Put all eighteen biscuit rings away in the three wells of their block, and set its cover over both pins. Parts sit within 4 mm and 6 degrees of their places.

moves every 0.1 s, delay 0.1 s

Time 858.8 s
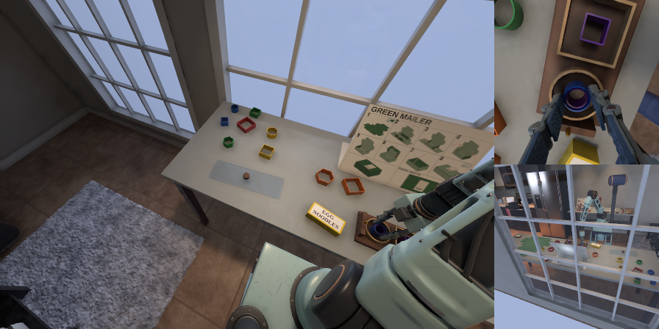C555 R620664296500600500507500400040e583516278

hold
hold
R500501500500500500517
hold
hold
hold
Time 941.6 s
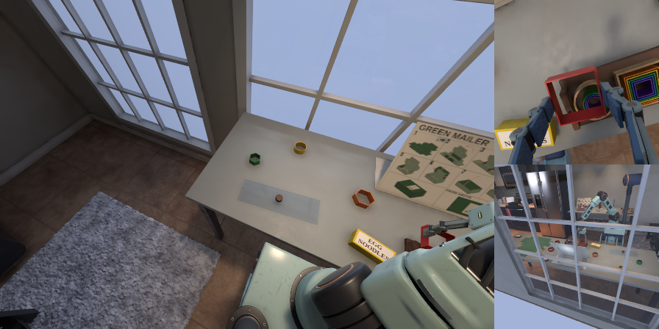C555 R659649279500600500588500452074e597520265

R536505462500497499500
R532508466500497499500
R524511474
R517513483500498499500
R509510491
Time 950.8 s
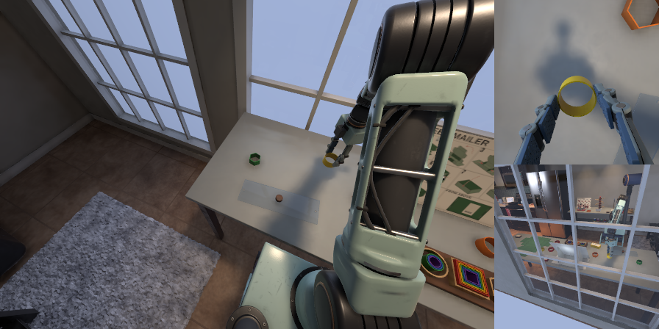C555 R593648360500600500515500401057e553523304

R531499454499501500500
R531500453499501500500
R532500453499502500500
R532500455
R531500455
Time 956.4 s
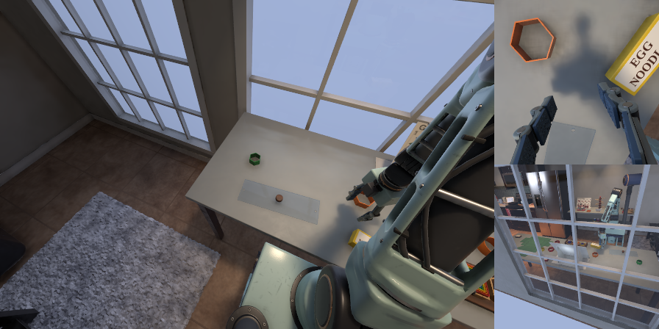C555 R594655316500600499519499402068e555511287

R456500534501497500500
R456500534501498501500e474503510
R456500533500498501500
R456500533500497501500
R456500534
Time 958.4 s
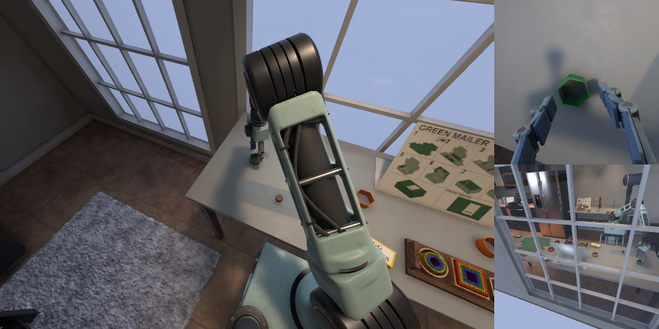C555 R510661380500600499535499406068e511538311

hold
hold
R500505501
R499509502
R499512502
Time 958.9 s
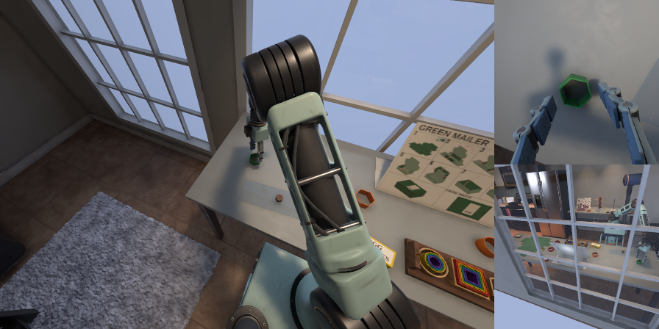C555 R510663380500600500535500406068e511539312

R500512501
R501510500
R500506500
hold
hold
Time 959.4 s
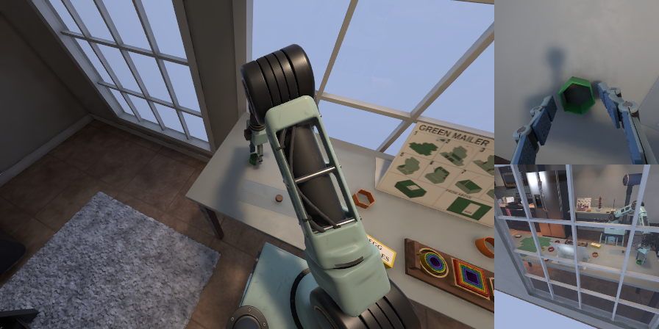C555 R509668380500600500535500406068e511541313

hold
R500500500500499500471
hold
hold
hold
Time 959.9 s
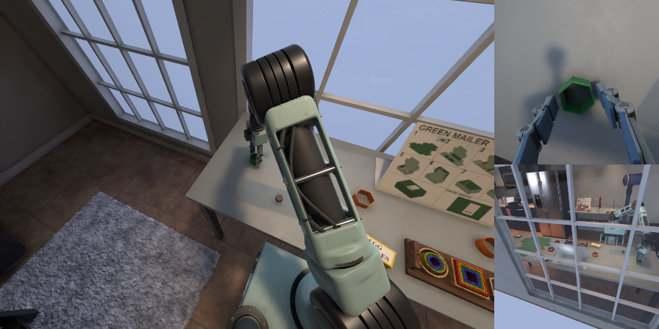C555 R509668380500600500536500407050e511541313

hold
hold
R500495500500501500500
R500485500500502500500
R504473496500502500500
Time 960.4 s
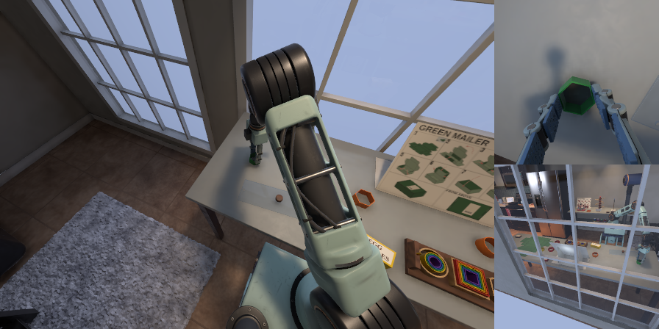C555 R509665380500600500534500406049e511539312

R512464490500503500500
R521464481500503500500
R530470473500503500500
R536480468499503500500e514473477
R539486465499503500500
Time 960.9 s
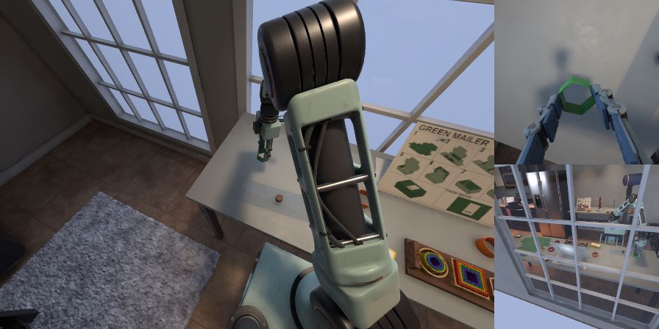C555 R522648369500600501529501404049e518523300

R539491464499504500500
R541494463499504499500
R541497464499503499500
R540499464499503500500
R539499464499503500500
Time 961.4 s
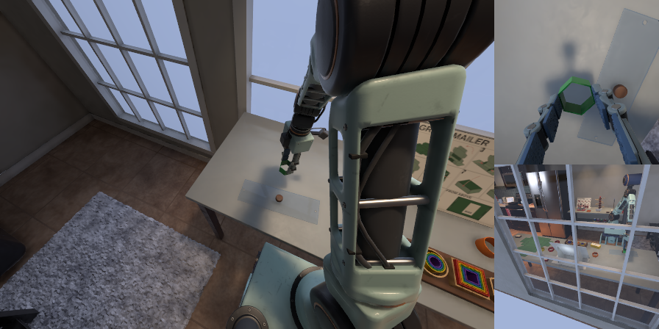C555 R544645349499600501523501403049e529513290

R540500464499503499500
R540500464499503499500
R540500464499503500500
R541500464500503500500
R541500464500504499500
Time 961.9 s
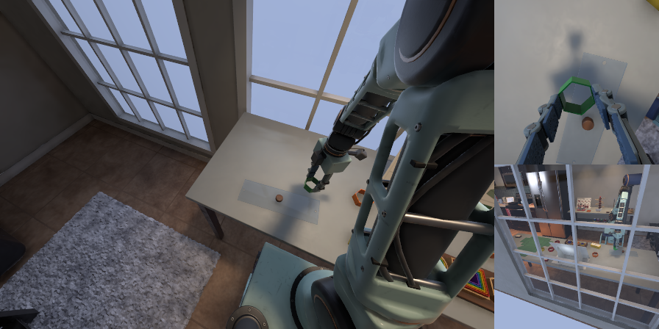C555 R567645330499600501517501402049e540507281

R540500463499504499500
R540500464499503499500
R539500465499503500500
R534501469500503500500
R527502475500503499500
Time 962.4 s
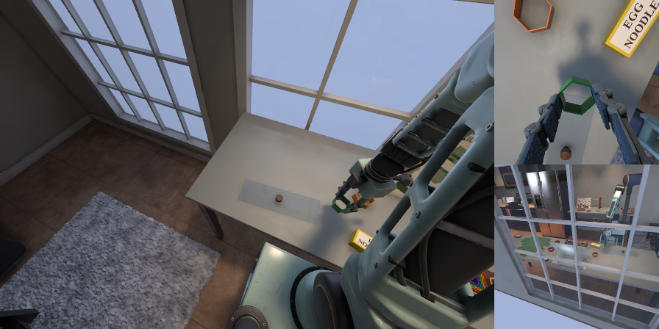C555 R588645311499600501511501401049e549505276

R521503482499502499500
R513503490499501499500
R505501496
R501500499500501500500
hold
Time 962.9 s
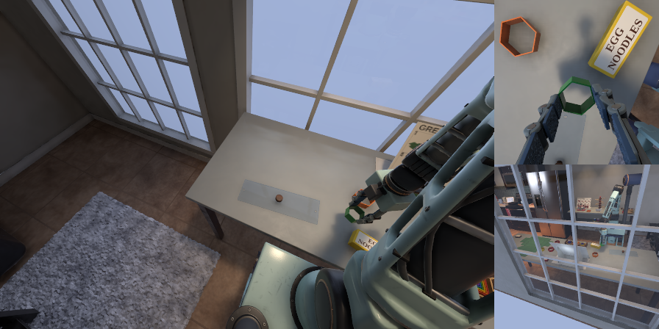C555 R594646305500600500508500400049e552505276

hold
hold
B500497500
B500494500
B499491500
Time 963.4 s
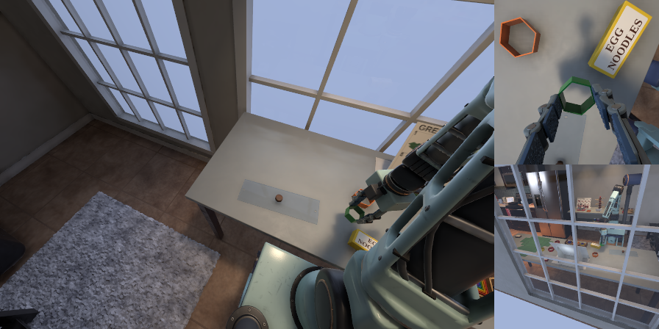C555 R594646305500600500508500400049e552505276

B499489500
B499486500
R500500500 B499483500
B499480500
B499478500
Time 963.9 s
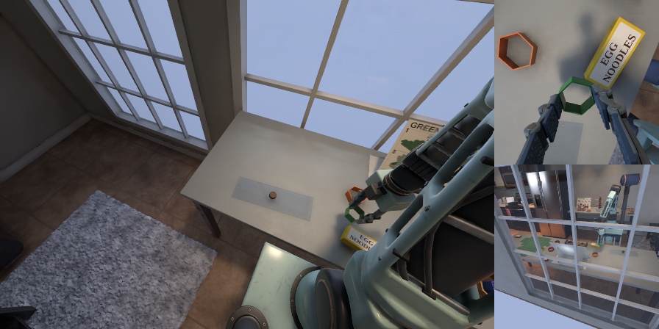C555 R594646305500600500508500400049e552505276

B498476500
B498474500
B498472500
B498470500
B498468500
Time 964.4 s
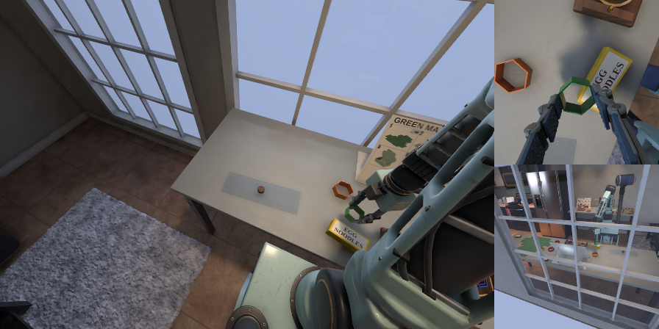C555 R594646305500600500508500400049e552505275

B498466500
B498464500
B498463500
B497463500
B497462500
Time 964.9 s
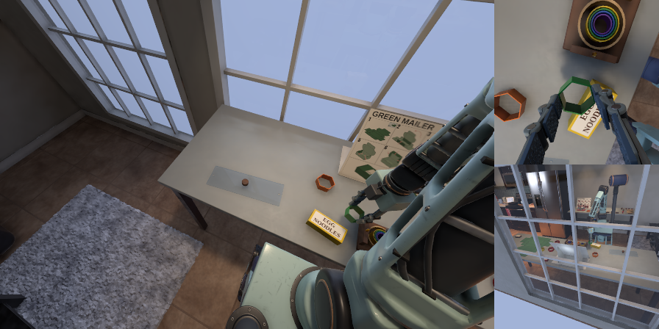C555 R594646305500600500508500400049e552505275

B497461500
B498461499
B498461499
B498460500
B497460500
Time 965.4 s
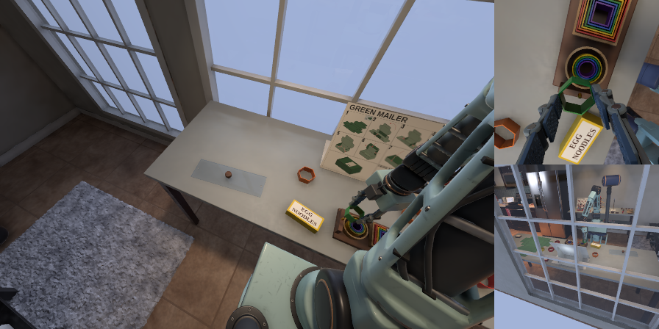C555 R594646305500600500508500400049e552505275

B497461500
B497462500
B498462500
B498464500
B498465500
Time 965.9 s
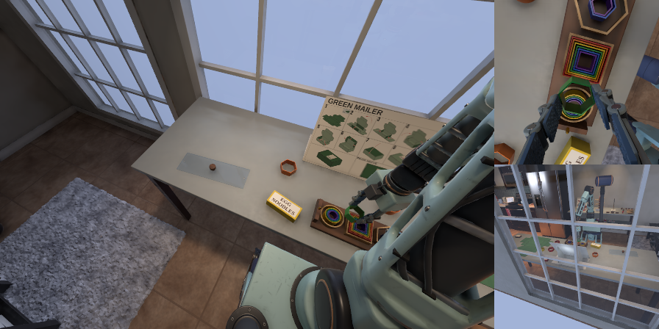C555 R594646305500600500508500400049e552505275

B498466500
B498467500
B498469500
B498472500
B498474500
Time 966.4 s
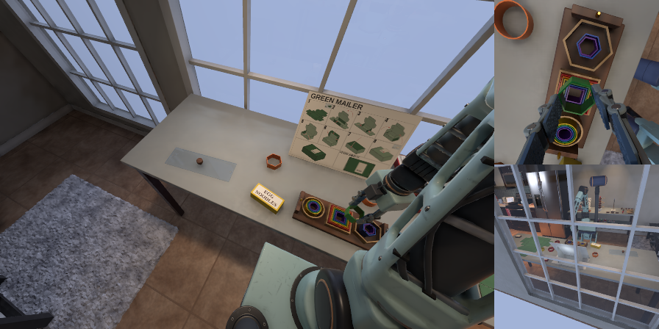C555 R594646305500600500508500400049e552505276

B498476500
B499479500
B499481500
B499484500
B499486500
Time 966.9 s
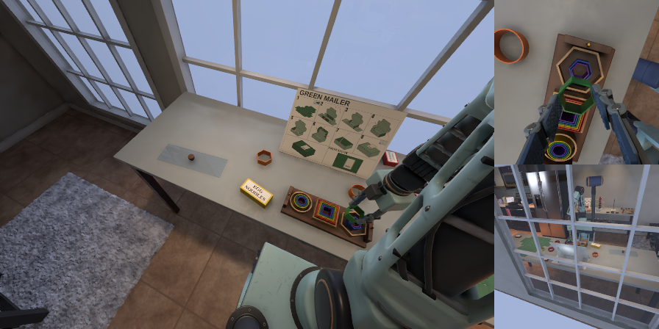C555 R594646305500600500508500400049e552505276

B499489500
B499492500
B500495500
hold
hold
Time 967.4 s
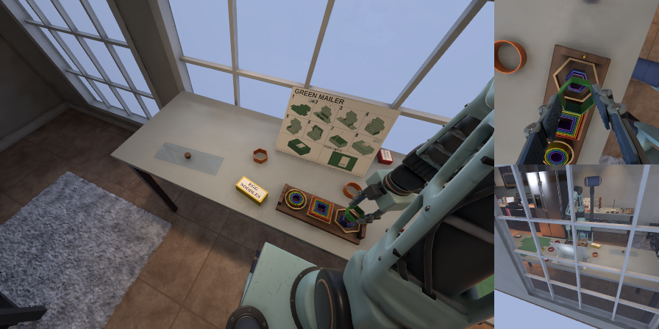C555 R594646305500600500508500400049e552505276

hold
hold
hold
R501503499
R503505499500499500500
R504508499
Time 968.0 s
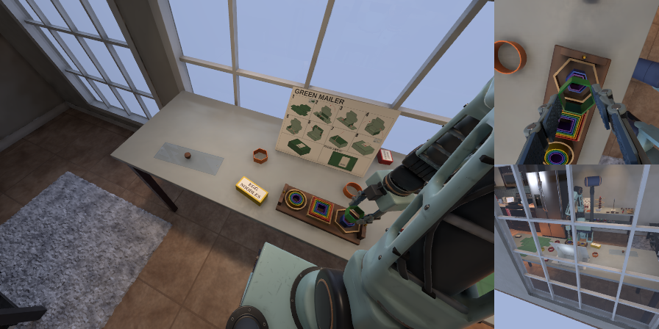C555 R594647305500600500509500400049e553506277

R503511499
R501516499
R501520499
R500519500
R500517500
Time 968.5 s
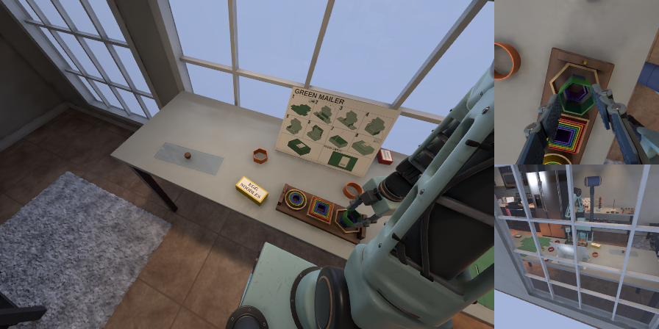C555 R595656305500600500509500400049e558510284

R500516500
R500515500
R500512500
R500508500
R500504500
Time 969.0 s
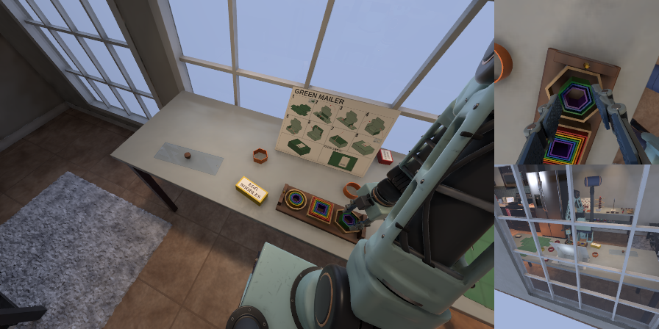C555 R595663305500600500509500400049e563514289

hold
hold
R500500500500500500525
hold
hold
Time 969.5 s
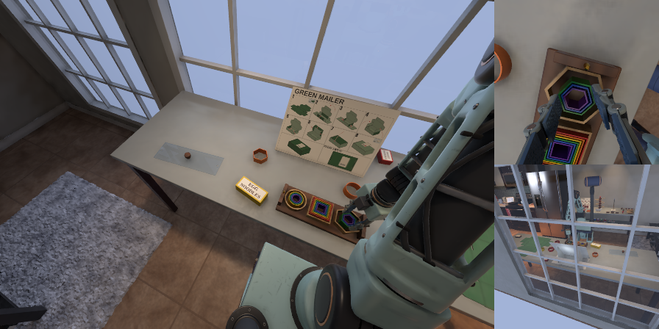C555 R595664305500600500509500400057e563514289

hold
hold
hold
R500495500500501500500
R501485500500503500500
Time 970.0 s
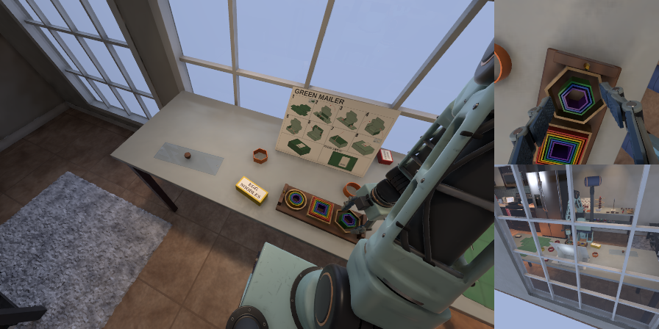C555 R595663305500600500509500400074e562513288

R512479503500505500500
R529481508500506500500
R543489512500506500500
R551495514500507500500
R552500514500507500500
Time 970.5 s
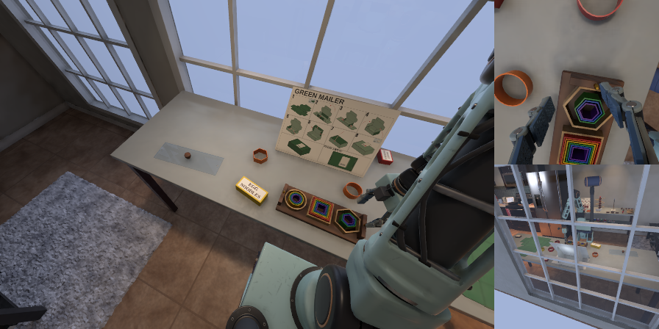C555 R612655309500600500498500400074e564514289

R553501515500507500500
R555501515500507500500
R553500514501507499500
R554500514501507499500
R554500515500507499500
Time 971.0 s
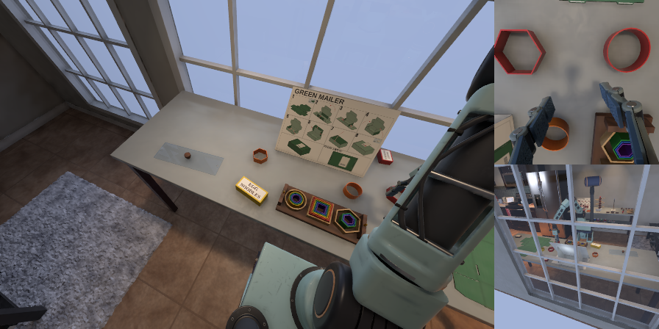C555 R641655317499600500484500401074e579527298

R555501515500506499500
R553501514501506499500
R554501514501507499500
R555503515501507499500
R552506514501507499500
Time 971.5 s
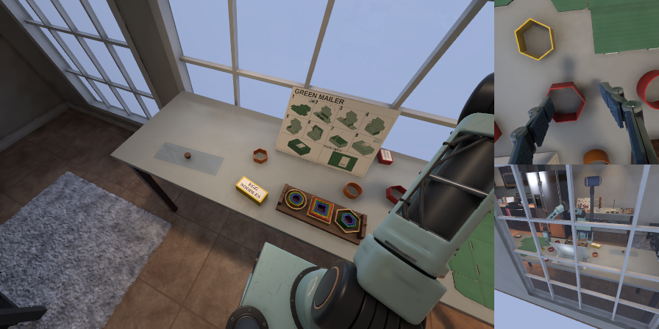C555 R670656325499600499472499404074e597546302

R546509512501507499500
R536512510501506499500
R524514508501505499500
R513510505501503499500
R505504502
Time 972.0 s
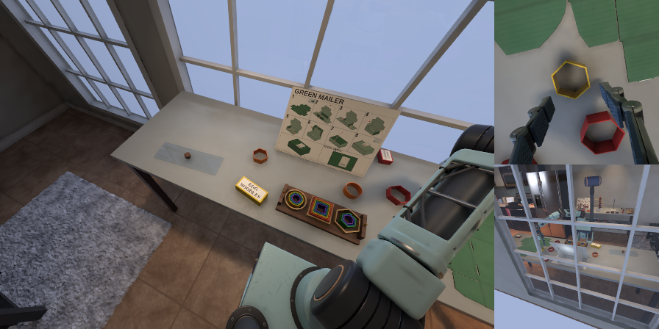C555 R687662330499600500463499407074e609565300

hold
hold
hold
hold
R503501499500501500500
R506502497500502500500
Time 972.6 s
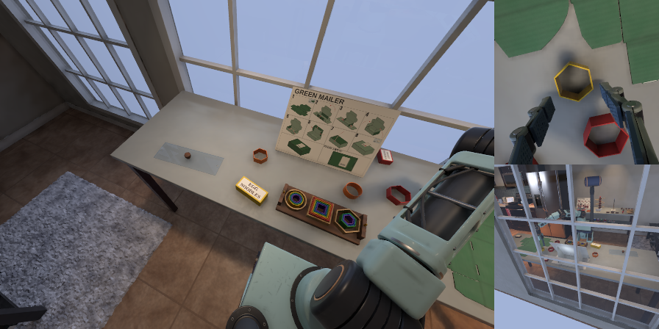C555 R687662330500600500463500407074e610565299

R508505496
R508507497500501500500
R506510498500501500500
R504511498
R502509499
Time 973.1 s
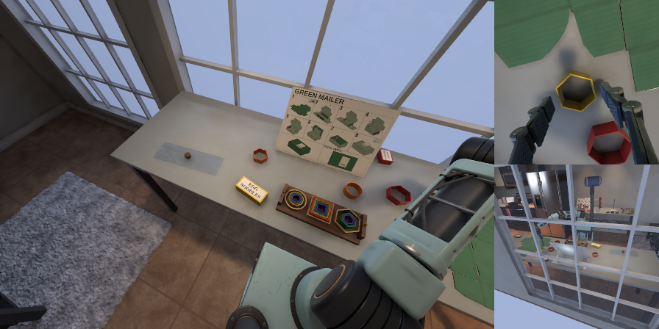C555 R691665328499600500460500408074e613571297

R501505500
hold
R500501500
hold
R500500500500501500500
hold
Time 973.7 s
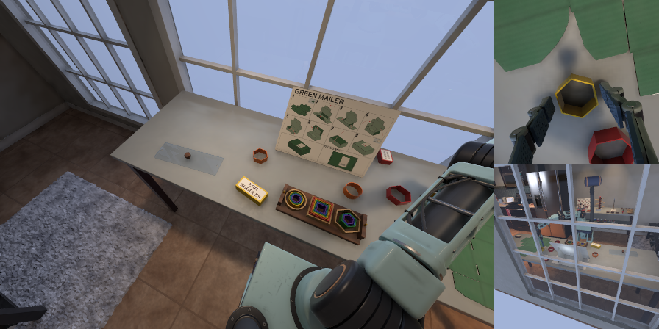C555 R691668328500600500460500408074e613572297

R500500500
R500500500500500500473
hold
hold
hold
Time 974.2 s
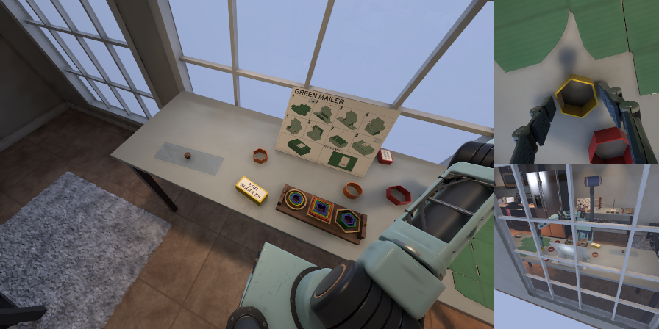C555 R691668328500600500459500409059e613572297

hold
hold
R500499500500499500500
R500490500500498500500
R498480500500497500500
